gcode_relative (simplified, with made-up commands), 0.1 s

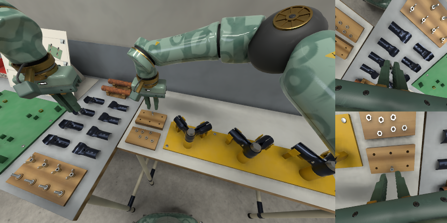R 519 61 71, 2 -1 -100, 13 99 -1, 20. L 427 284 166, 0 0 -100, -15 99 0, 9. Base. Head 0 50. Camera 172 0 450, 64 0 -77, 0 -100 0

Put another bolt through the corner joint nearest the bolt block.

T1 G91 G1 X-2.7 Y1.3 Z-4.8
T2 G91 G1 X0.0 Y0.0 Z0.0 A0.0 B0.0 C0.0 S0.0
